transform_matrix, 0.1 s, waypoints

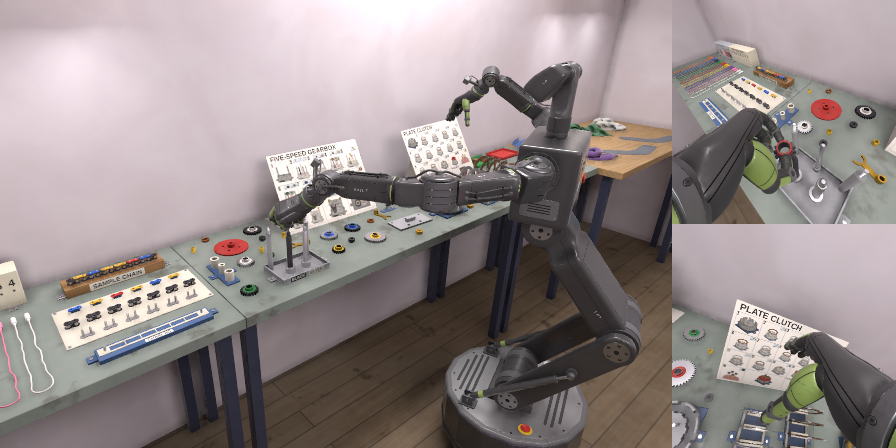R 457 -430 323, 9 15 -98, 86 -51 0, 96, tips 15 -12 123, 21 106 124, 4 106 125, -13 107 122, -28 104 102. L 651 520 175, 32 -36 -87, -76 -65 -1, 10, tips 17 -29 107, 18 -64 108, 6 -45 63, -10 -43 56, -22 -42 51. Base. Camera -142 1541 769, 47 -77 -42, -85 -52 -1
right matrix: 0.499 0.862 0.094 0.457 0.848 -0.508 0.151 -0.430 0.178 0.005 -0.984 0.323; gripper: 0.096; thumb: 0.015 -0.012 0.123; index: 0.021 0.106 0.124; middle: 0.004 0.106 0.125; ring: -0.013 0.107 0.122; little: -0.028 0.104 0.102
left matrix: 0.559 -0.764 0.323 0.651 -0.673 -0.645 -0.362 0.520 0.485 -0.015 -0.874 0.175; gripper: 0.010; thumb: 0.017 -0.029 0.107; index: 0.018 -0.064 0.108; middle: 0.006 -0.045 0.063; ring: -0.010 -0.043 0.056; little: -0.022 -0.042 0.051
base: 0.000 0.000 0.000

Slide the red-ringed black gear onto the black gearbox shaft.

right matrix: 0.491 0.866 0.092 0.457 0.853 -0.500 0.150 -0.430 0.176 0.005 -0.984 0.323
left matrix: 0.559 -0.764 0.323 0.655 -0.672 -0.646 -0.362 0.511 0.485 -0.014 -0.874 0.167; gripper: 0.000; thumb: 0.018 -0.039 0.103; index: 0.020 -0.054 0.102; ring: -0.010 -0.042 0.056; little: -0.021 -0.041 0.052
